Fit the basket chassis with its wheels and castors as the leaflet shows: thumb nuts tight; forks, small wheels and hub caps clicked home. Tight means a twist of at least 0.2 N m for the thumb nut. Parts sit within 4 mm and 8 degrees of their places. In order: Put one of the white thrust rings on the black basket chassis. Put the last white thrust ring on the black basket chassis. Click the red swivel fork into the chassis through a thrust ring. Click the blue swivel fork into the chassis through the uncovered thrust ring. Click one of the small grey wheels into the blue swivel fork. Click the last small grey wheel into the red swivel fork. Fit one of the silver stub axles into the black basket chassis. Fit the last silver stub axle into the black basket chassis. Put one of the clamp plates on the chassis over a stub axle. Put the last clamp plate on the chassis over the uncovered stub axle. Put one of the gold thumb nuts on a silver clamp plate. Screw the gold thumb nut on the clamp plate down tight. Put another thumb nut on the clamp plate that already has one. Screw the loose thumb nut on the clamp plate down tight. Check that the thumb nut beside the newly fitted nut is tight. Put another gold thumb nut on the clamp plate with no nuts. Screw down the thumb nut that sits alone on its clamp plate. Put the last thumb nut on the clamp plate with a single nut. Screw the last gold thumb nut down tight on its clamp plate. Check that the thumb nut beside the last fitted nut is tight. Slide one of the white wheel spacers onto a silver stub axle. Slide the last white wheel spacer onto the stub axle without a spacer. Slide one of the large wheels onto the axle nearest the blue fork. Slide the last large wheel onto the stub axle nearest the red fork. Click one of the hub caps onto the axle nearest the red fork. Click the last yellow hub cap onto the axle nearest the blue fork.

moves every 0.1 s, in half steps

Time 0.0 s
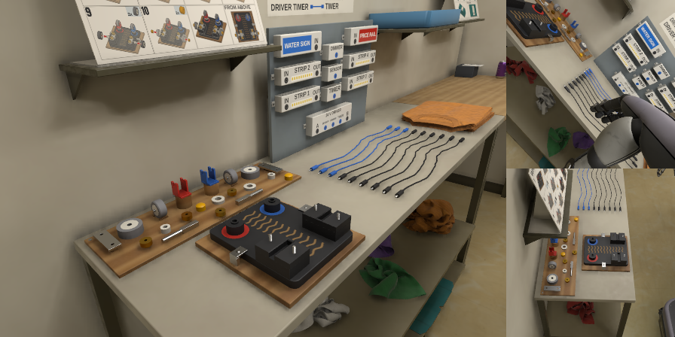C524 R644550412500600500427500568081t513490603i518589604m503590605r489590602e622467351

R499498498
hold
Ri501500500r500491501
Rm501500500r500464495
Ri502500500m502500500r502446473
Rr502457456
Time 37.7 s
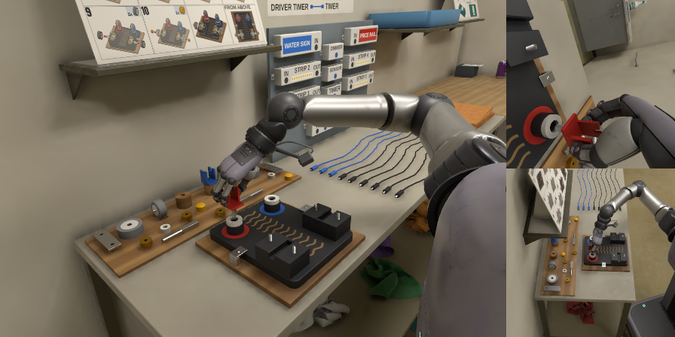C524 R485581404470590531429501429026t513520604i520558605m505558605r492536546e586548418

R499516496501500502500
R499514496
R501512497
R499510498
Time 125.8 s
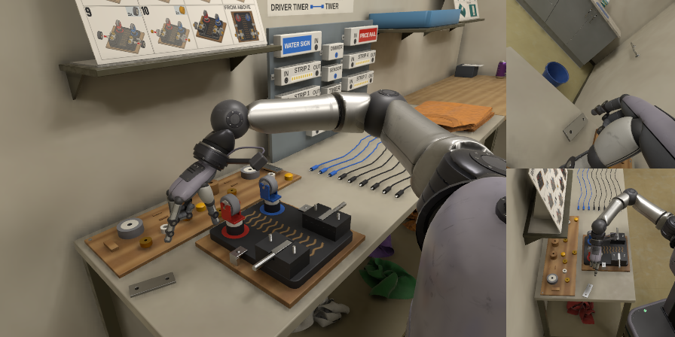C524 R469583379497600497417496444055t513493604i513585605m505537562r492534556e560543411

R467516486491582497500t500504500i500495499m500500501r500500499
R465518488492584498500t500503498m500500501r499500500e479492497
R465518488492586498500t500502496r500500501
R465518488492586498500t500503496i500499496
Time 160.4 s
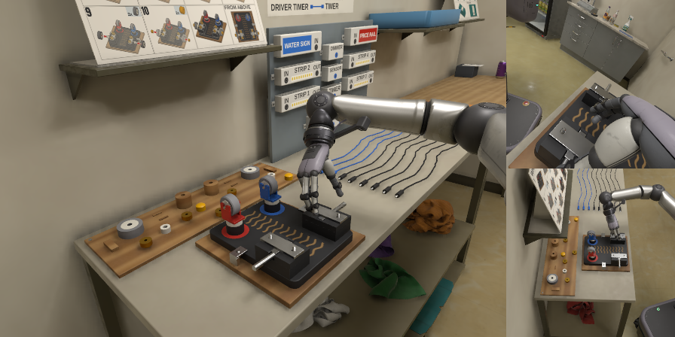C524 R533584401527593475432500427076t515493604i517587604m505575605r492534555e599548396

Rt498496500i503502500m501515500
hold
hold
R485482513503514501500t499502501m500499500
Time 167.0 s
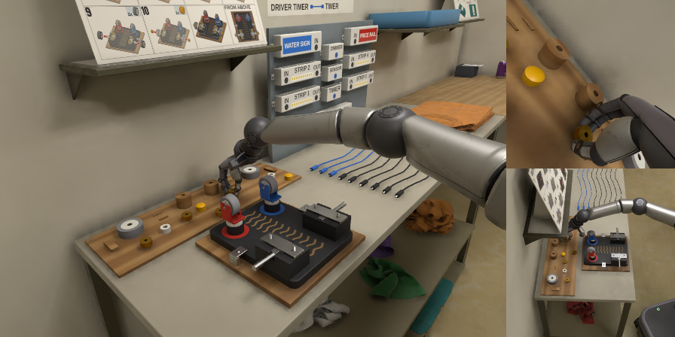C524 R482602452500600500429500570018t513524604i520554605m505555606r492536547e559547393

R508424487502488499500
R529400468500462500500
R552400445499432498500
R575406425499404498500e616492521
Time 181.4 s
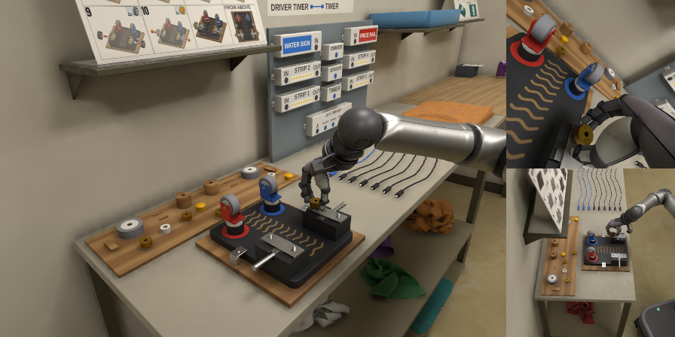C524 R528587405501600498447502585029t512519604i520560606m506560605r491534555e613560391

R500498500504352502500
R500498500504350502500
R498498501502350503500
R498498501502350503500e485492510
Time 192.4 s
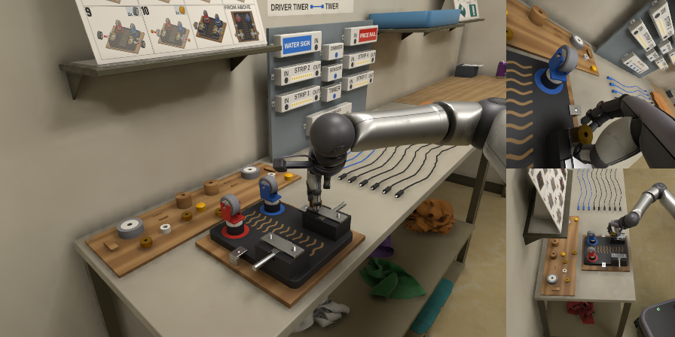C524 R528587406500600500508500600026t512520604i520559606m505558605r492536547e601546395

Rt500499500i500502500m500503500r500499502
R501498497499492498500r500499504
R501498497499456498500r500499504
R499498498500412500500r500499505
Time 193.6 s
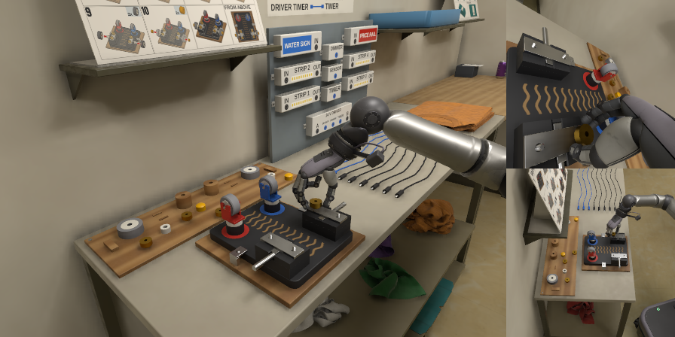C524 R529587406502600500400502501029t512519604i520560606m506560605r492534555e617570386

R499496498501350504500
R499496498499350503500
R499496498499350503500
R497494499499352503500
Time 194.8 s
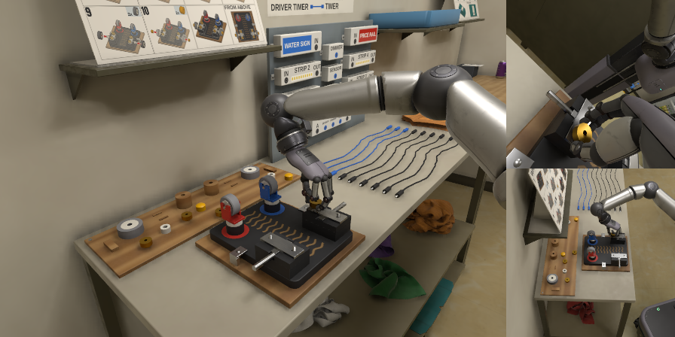C524 R528587406500600500566500425021t513522605i521555606m506556605r492534555e578531394

R501498497500518500500t500508498i499495498m499496498r500500499
R502498499500578500500t500509498m499495499r500500497
R502498499500620500500t500507498m500497499e567530510
R502498499500640500500t502508498i499495499m500497499
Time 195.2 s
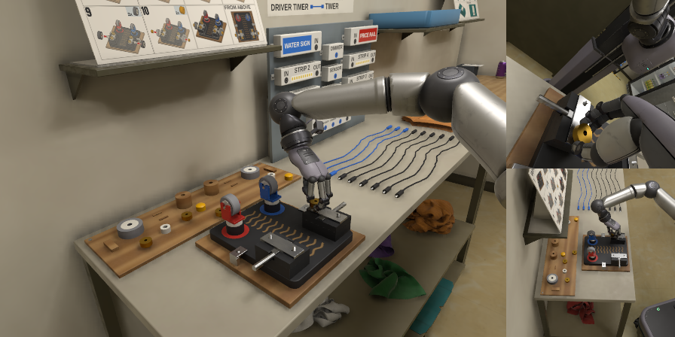C524 R528587406500600501534501406019t511523604i520555605m505554605r492534553e581532395

R501498497500646500500r500500498
R501498497498650501500t503510498i499494499m500496499r500500498
R501498497498650501500t503511497i499493498m500495498r500500498
R499498496497650502500r500500498
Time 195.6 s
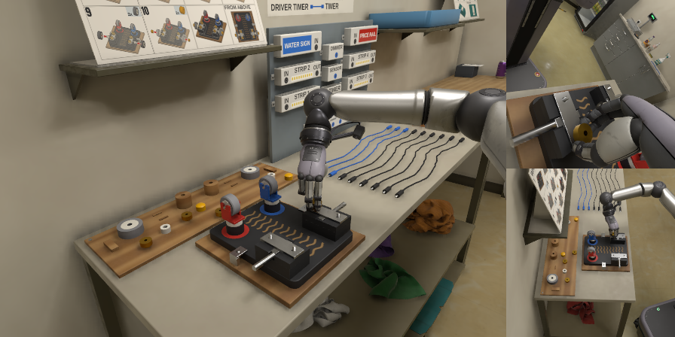C524 R529587406501600502457502410019t511524604i520555606m505555605r492534550e599542395

R499498496497650502500t503511497m500494498r500500498
R497498495498650504500t504511497r500500498
R498496497499650503500r500501498
R499496496501650504500
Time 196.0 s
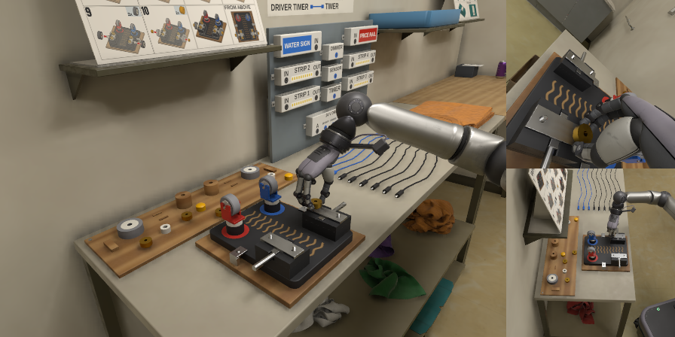C524 R528587406502600500405502468019t511523604i520554605m505554605r492534548e613564390

R499496496502652503500
R499496496502652503500
R499496496502650503500r499501499
R498496497502650503500
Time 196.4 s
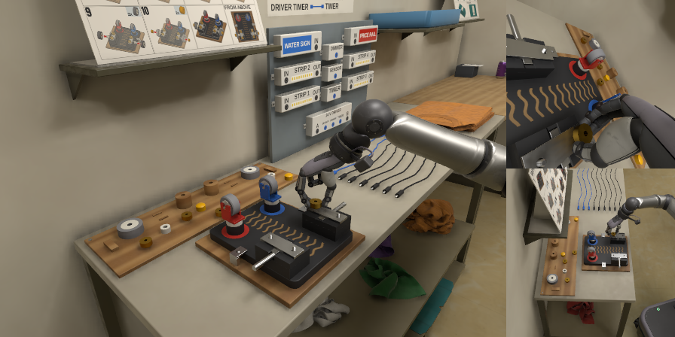C524 R529587406502600499411502546019t511523604i520554605m505554605r491535547e618570386

R498496497502650503500
R497496495502650503500
R497496495504650502500
R498496497506642501500
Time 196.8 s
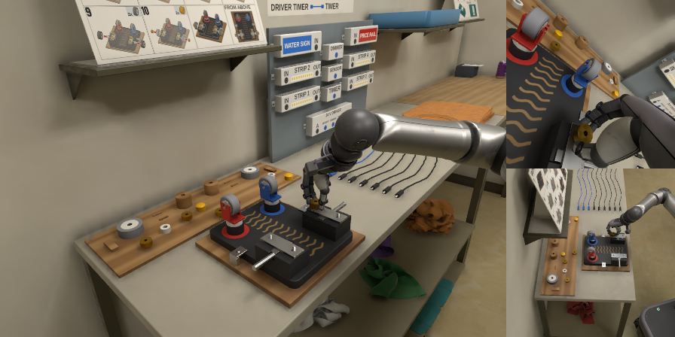C524 R529587406501600497471503596019t511523604i520554605m505554605r491536547e611558391

R498496497507606500500
Rt505512497
R498496497504528499500
hold
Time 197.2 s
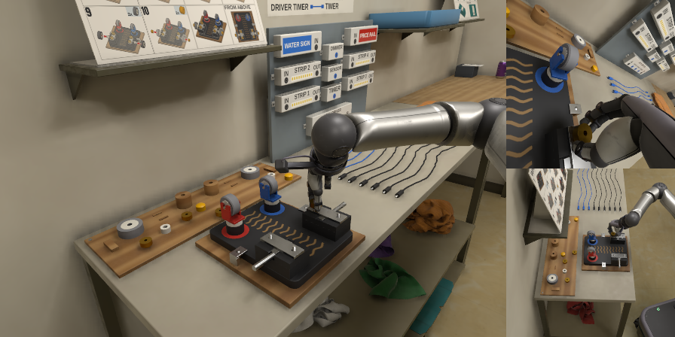C524 R529587406500600500507500600019t512523604i520555605m505554605r491536547e602546395

R496496498
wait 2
Rt503509498i499495499m500496499
Rt501503500i500498500m500499500
Rt500499500i500501500m500501500
R496498498t500498500i500502500m500502500
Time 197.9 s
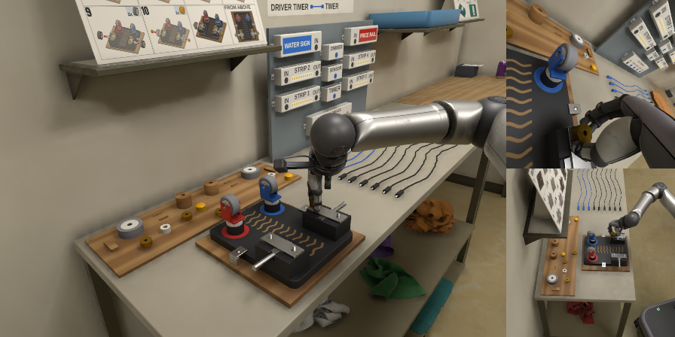C524 R529587406500600500508500600021t512522604i520556606m505555605r491536547e601545395

Rt500497500i500503500m500503500
R499498498500500500500t501497500i500503500m500503500
hold
Ri500502500m500502500r500499501
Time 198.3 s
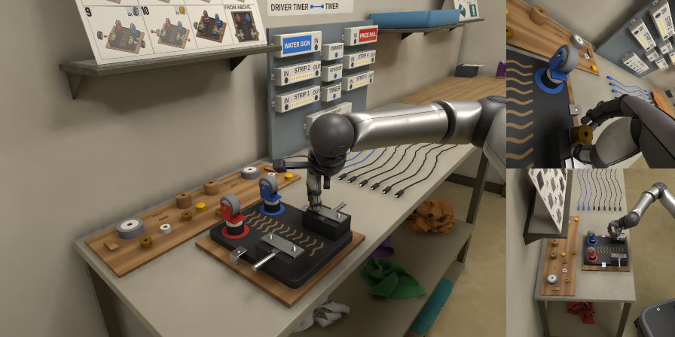C524 R528587406500600500508500600027t512519604i520559606m505559605r491536547e601545395

Rr500499504
hold
R499500498500492500500r501499505
R499500498500456500500r501499505
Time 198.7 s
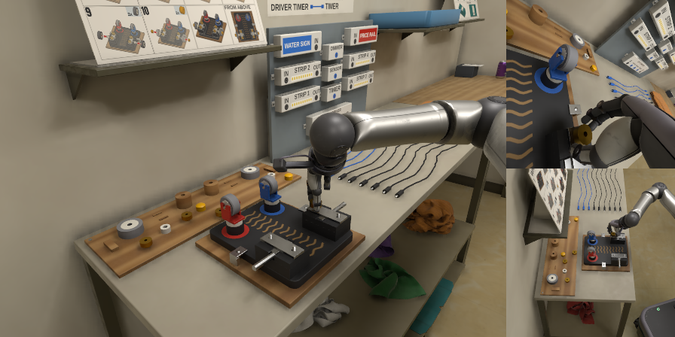C524 R528587406500600500508500600029t512519604i520560606m505560606r491535550e602546395

R499500498500412500500
R499498498500378500500r500500503
R502498499501360502500
R502498499503354501500
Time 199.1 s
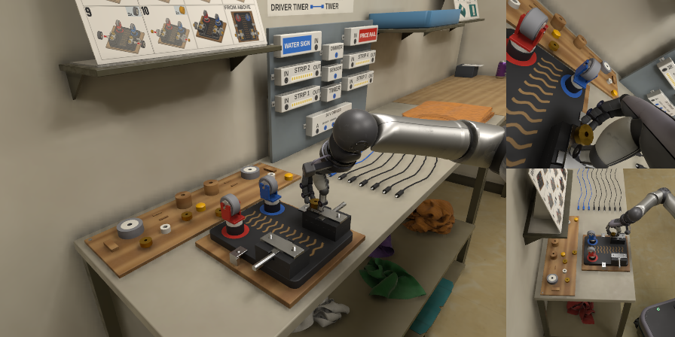C524 R528587406501600498464502593029t512519604i520560606m505560606r492534555e613560391

R500498500504352502500e541586457
R500496500504352502500
R498496501502350503500
R498496501502350503500
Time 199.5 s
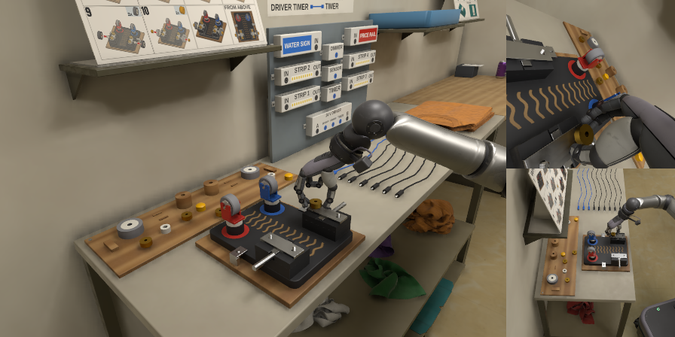C524 R529587405502600499408502540029t512519604i520560606m505560606r492534556e618570386

R497498499501350504500
R497496499501350504500
R497496499499350503500
R497496499499350503500
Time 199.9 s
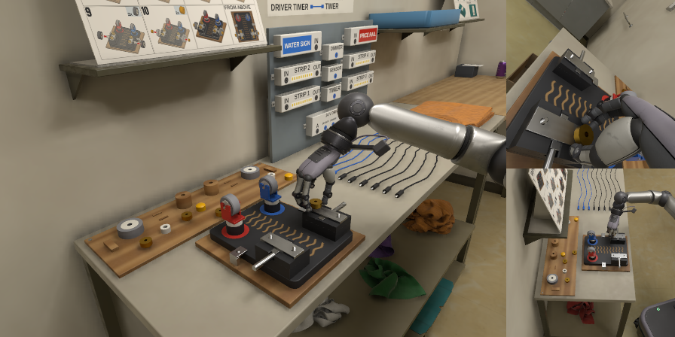C524 R529588406502600500408502462029t512519604i520560606m505560606r492534556e612561391

R499496498499352503500
R499494498498352504500
R497494499497352502500
R496496498498350501500
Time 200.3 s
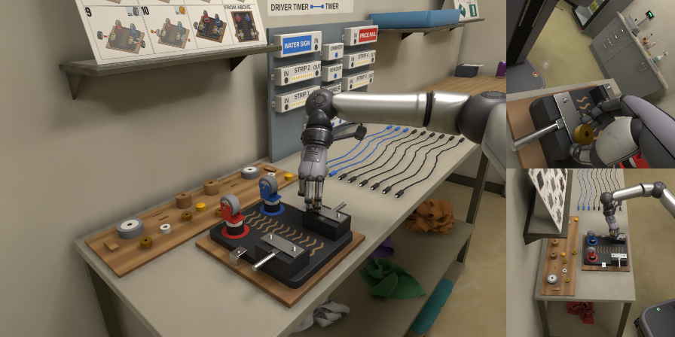C524 R529587406501600501473501404029t512519604i520560606m505560606r492534556e597541395

R495496496498350501500t500504500i500494499m500495499
R497498495498350501500t500505500i500493499
R498498497497358499500i500494500m500495500
R498498497499396498500t500504500i499500500m500501500
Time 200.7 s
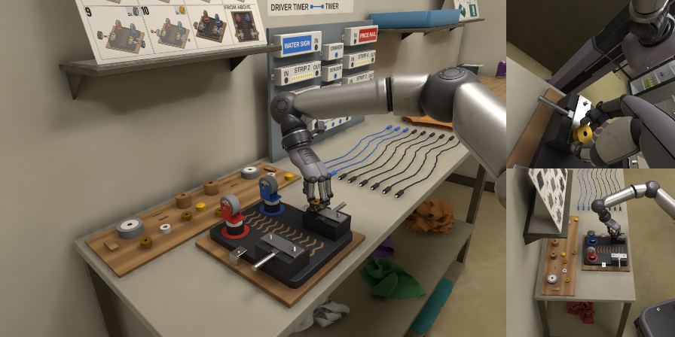C524 R528587406499600501550501413021t513522604i520555605m505556605r492534556e580532395

R498498497499446498500t500503500i499499500m500499500
R499498498500518500500t500507498i499497499m500497499r500500498
R501498497500578500500t500511497i499493498m500494498
R501498497500620500500t499512496r500500497
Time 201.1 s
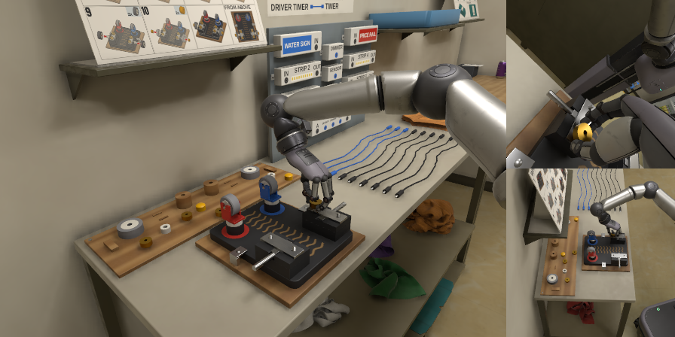C524 R528587406500600501557500418020t513523604i520555605m505555605r492534554e578531394

R501498497500640500500t500512497i499492498m500494498
R501498497498646501500r500500498
R499498496498648501500r500500498
R498498497498648501500i499494498r500500498
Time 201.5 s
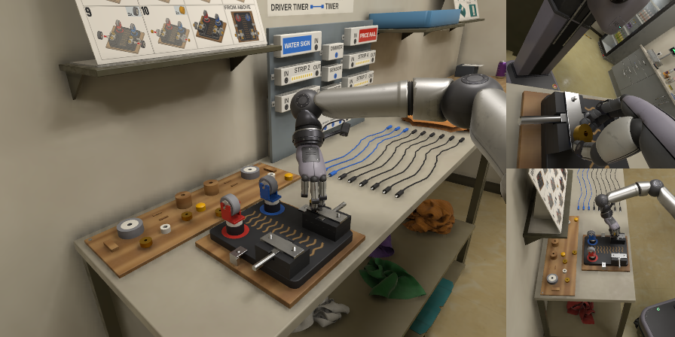C524 R529587406500600501495501400019t512524604i520554605m506555605r492534552e594537395

R497498495497648502500e617642481
R495498496497648502500t503512497m499493498r500500498
R496498498498650504500
R496496498499652503500
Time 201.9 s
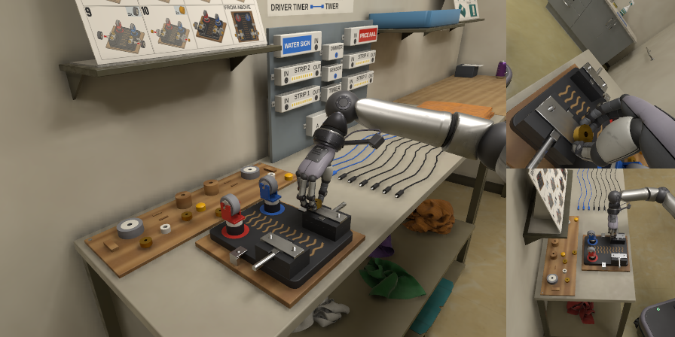C524 R529587406501600501419501441019t511523605i520554605m505554605r492534549e610559392

R499496498499652503500m500495498r500501498
R499496498499652503500
R499496498501650502500
R499496498501650502500
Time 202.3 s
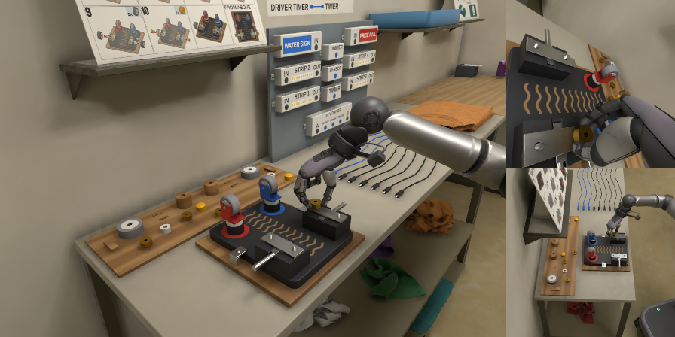C524 R528587406501600500402501518019t511523604i520554605m505555605r492535547e618570386

R499496498501650502500t503513496r500501499
R499496498502650503500
R499498498504650502500
R496498498503650501500
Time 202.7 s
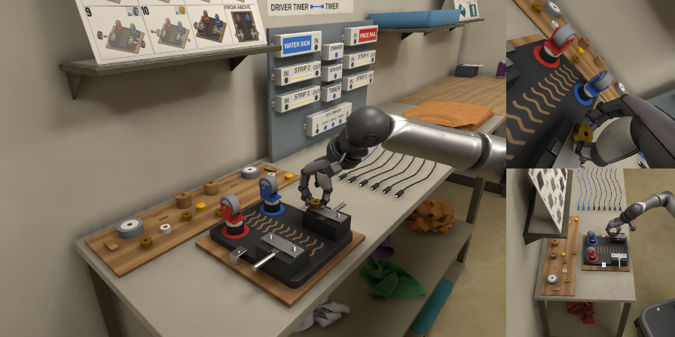C524 R529587406501600498436502577019t511524604i520554605m505556605r492536547e615562389

R497496499504644499500
R499496498504606499500
R499496498506564498500
hold
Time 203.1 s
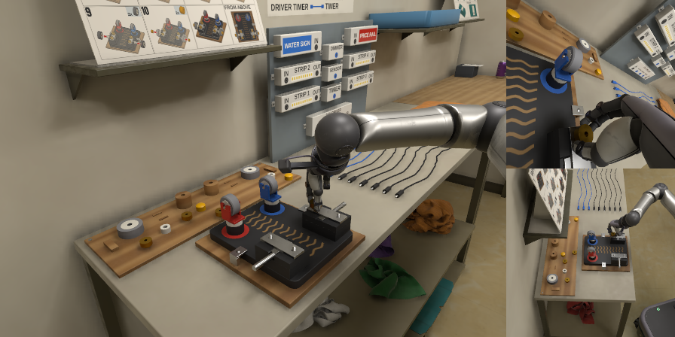C524 R528587406499600499504501600019t511524604i520554605m505556605r492536547e603547395

hold
Rt504512497m499493498
hold
hold
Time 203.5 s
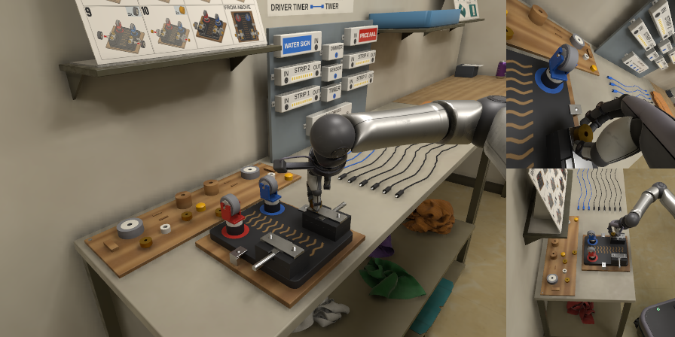C524 R528587406500600500508500600019t512524604i520554605m505555605r492536547e601545395

Rt503509498i500495499m500495498
Rt501503499i500498499m500498499
Rt500499500i500501500m500501500
Rt500498500i500503500m500502500
Rt500497500i500504500m500504500
Rt500496500i500504500m500504500
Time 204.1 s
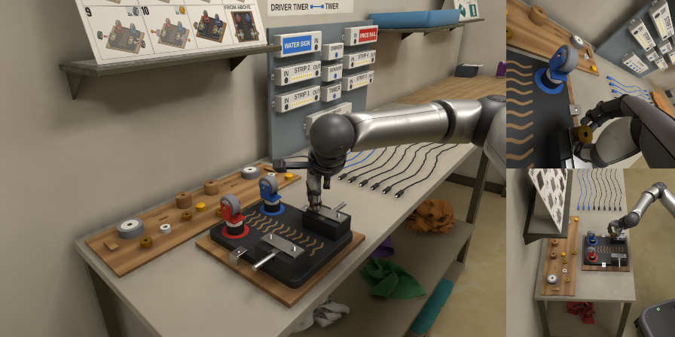C524 R528587406500600501508499600023t512522604i520556605m505557605r492536547e601545395

Rt500495500i500505500m500505500r500499504
Rt501496500r500498505
Ri500503500r500498506
Rm501501500r500499505
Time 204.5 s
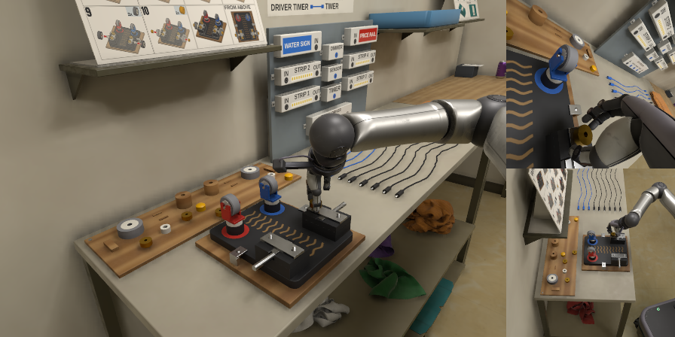C524 R528587406500600501508499600033t512517604i520562605m505563605r492534551e601545395

R499498498500492500500
R499498498500456500500r500500502
R498498497499416498500
R499498496500384500500r500500501e582622464
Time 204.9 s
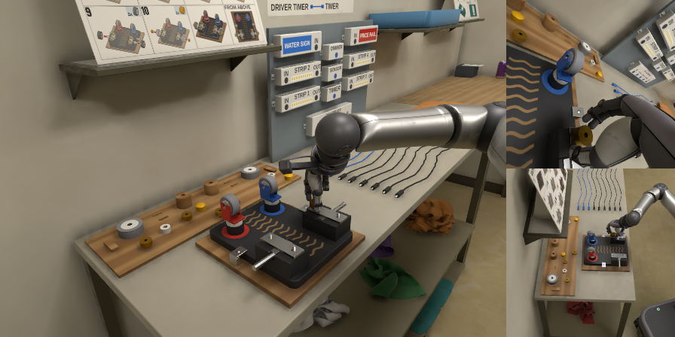C524 R528587406500600500497500600034t512516604i520563605m506563605r492534555e605549394

R499498496500368500500
R499498496501360502500
R501498497503358501500
R502498499504356502500
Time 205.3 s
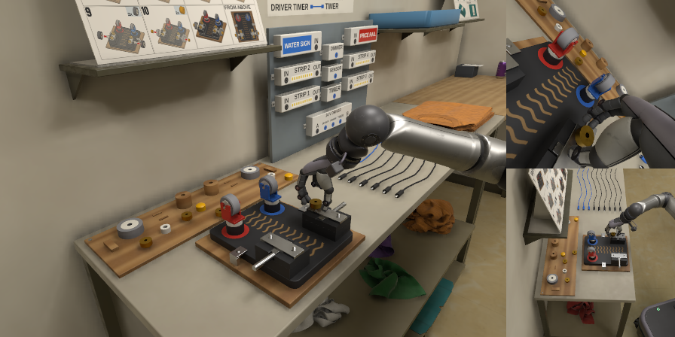C524 R528587405501600498427502568034t512516604i520563605m506563605r492534555e616567387

R503496501502356503500e512532485
R503496501502358503500
R501496502501358504500
R500496500501356504500
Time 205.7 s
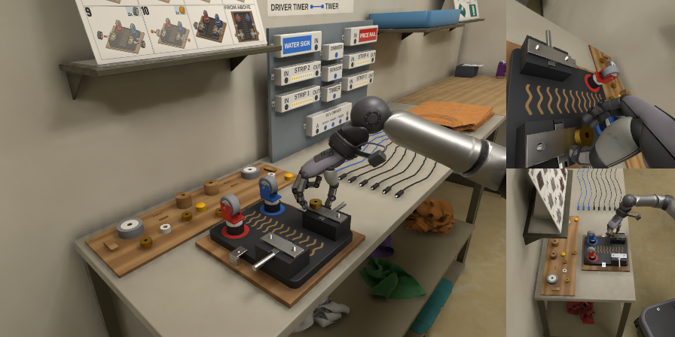C524 R529587405502600500400502499034t512516604i520563605m506563605r492534555e617570387

R500496500499356503500
R500496500499356503500
R499496503499358503500
R499496503499358503500
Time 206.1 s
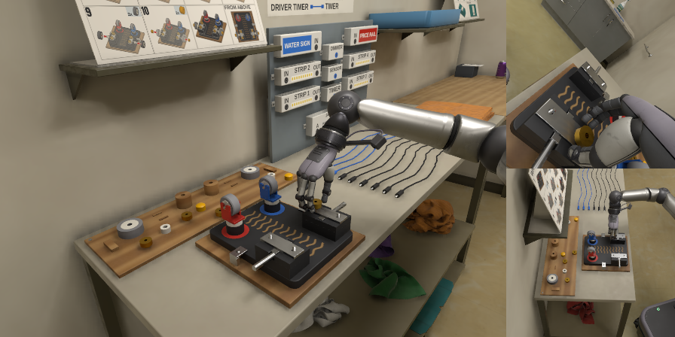C524 R529587405502600500423501436034t512516604i520563605m506563605r492534555e608555393

R498496501499358503500
R497496499499358503500
R496496501498358501500
R494496499498358501500
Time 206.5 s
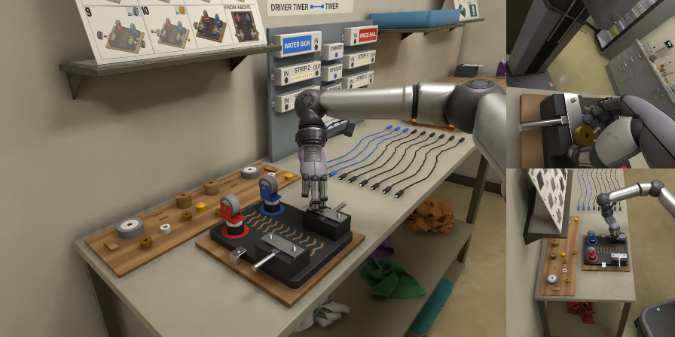C524 R529587406500600501489501401034t512516604i520563605m506563605r492534555e591537395

R494498499497364499500
R496498498497400499500e436482495
R499498498499440498500
hold
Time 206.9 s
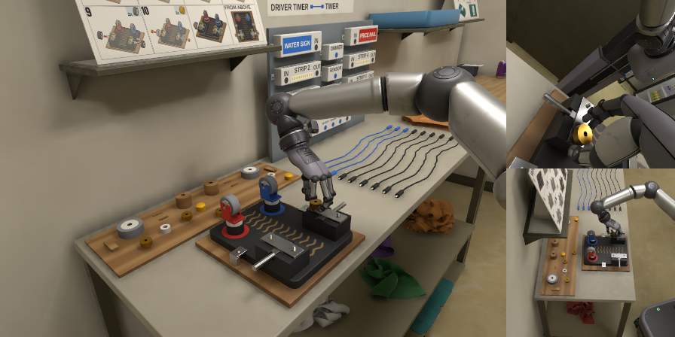C524 R529587406500600500555500416034t512516604i520563605m506563605r492534555e579532395

hold
hold
hold
R499498496
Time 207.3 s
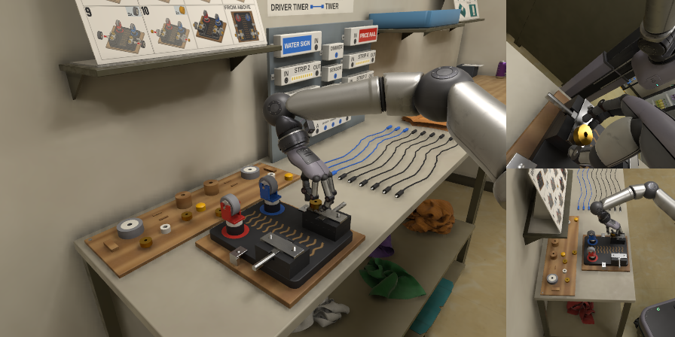C524 R529587406500600500558500419034t512516604i520563605m506563605r492534555e578532395

Rt500504500i500497500m500495500
Rt500505500i500496500
Ri500496500m500494500
Rt500504500i500496500m500494500
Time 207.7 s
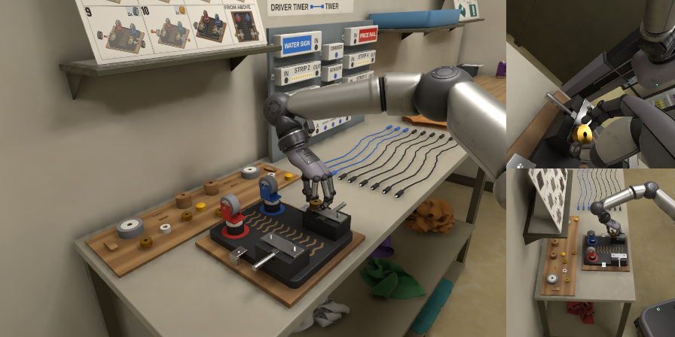C524 R529587406500600500558500419025t513521604i520559605m506557606r492534555e578532395

Rt500504500i500496500
Ri500496500m500499499
Ri499500500m500497499
Rt501508498i499498499m499494498r500500498
Rt501514496i499495499m499491497
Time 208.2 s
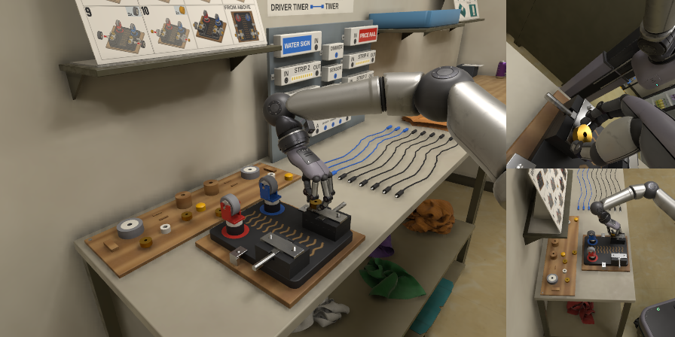C524 R529587406500600500558500419021t513523605i520556605m506556606r492534555e578532395

Rt501514495i499494498r500500497
R501498497501508502500t501515495i499494498m500490496
R501498497501544502500t501512497i500495499m500491497r500500498
R502498496501586502500t500509498i500497500m500492498r500500498
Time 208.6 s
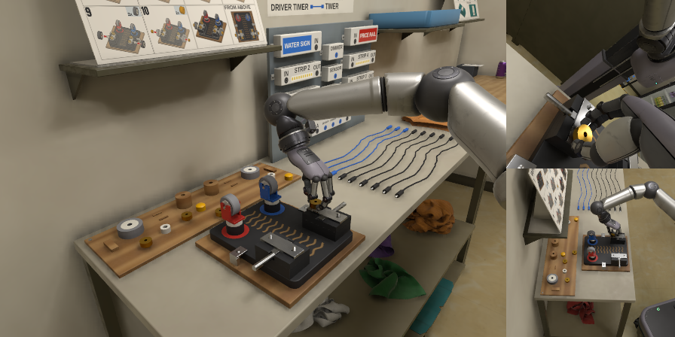C524 R529587406500600501554500416018t513524604i520554604m506555605r492534552e580532395

R502498496500620500500r500500498
R502498496498636501500t500510497r500500498
R501498494498642501500t501511497i499497499m499492497r500500498
R499500496498646501500t502513496i499496498m499491496r500500498
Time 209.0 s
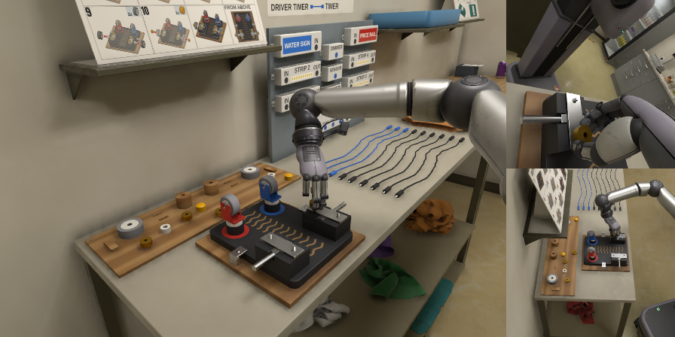C524 R529587406500600502490501401019t512524604i520554605m505555606r492534550e593538395

R498500494497646502500t502514496i499495499m500490496r500501498
R497500495497646502500t502515496m500489496e598650470
R495498493498646504500i500495499
R497498495499648503500r500501499
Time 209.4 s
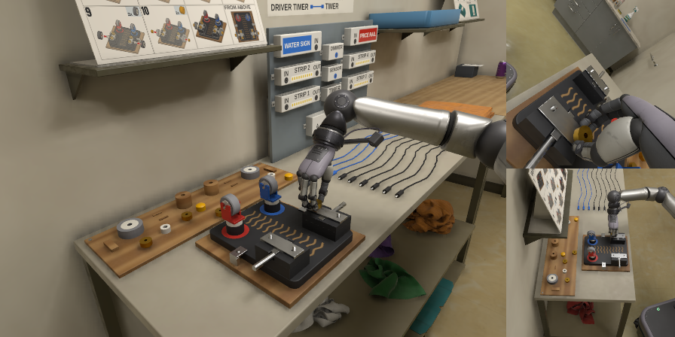C524 R529587405501600501423501436018t511524604i519553605m505555606r492535548e610558392

R497498495499648503500
R498498497499644503500
R498498497501620504500t504514496i499498499m500491497r500501500
R499496498501594504500t505515495
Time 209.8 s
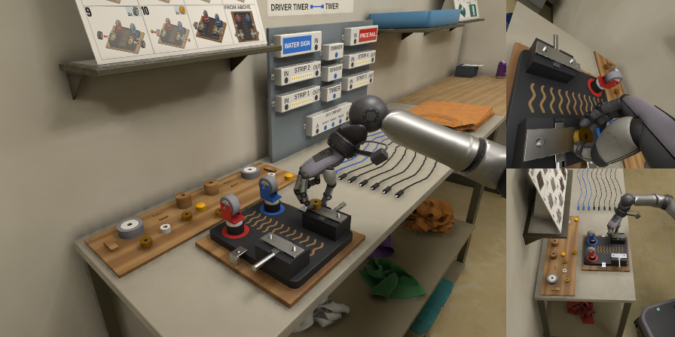C524 R528587405501600500400501499018t510524604i520552605m505555606r492536547e617570386

R499498498501572502500
R499498498501562502500t505516495i499497499m499489495
R498498497502558499500
R498498497502556499500
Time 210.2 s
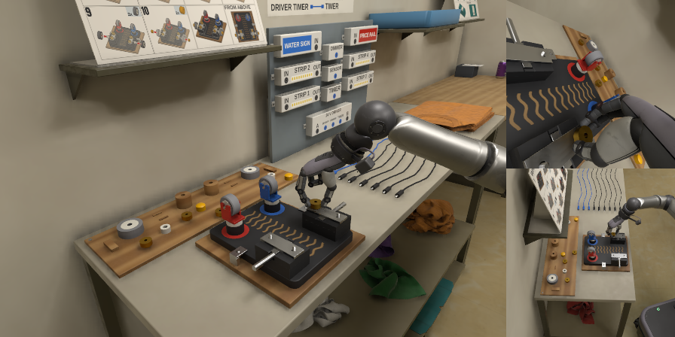C524 R528587405499600500409500542018t511524604i519553605m505556606r492536547e619570385

R499498498502556499500
R499498498500556500500
R499498498500556500500
R499498498500556500500
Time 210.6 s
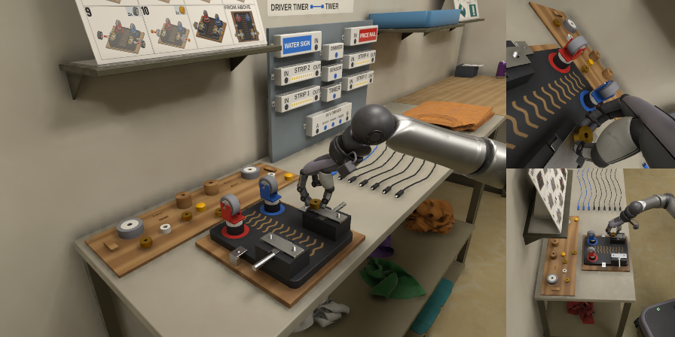C524 R528587405499600500426500567018t510524604i519553605m505556606r492536547e617567387

R499498498502556499500t507515496i500496499
R499498498502556499500
R499498498502556499500
R499498498500556500500
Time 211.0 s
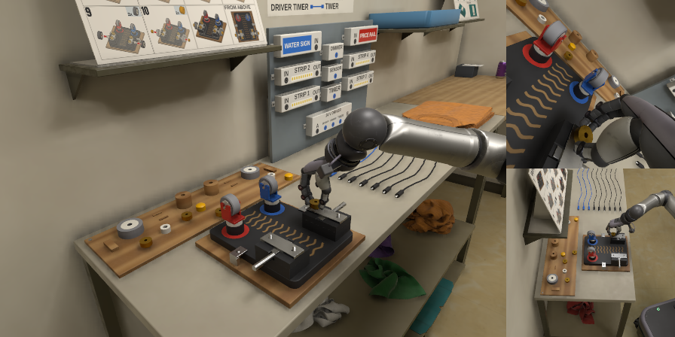C524 R528587405500600500449500586018t509525604i520553605m505556606r492536547e614562390

R499498498500556500500
R499498498500556500500t510515495i498496499m499487495
R499498498500556500500
R500498500500556500500
